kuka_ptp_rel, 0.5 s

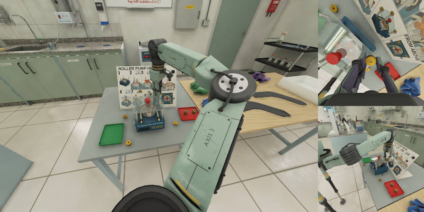R joints 54 117 -89 80 -64 96 161, 775 -106 957, 0 0 -100, 72 -69 0, 25. Torso joints 572. Base. Camera 240 -15 1311, 75 -13 -65, -18 -98 0

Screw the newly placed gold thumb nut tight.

PTP_REL {A1 -0.06, A2 0.07, A3 -0.10, A4 0.03, A5 -0.06, A6 -0.15, A7 0.37}
GRIP(40.2)
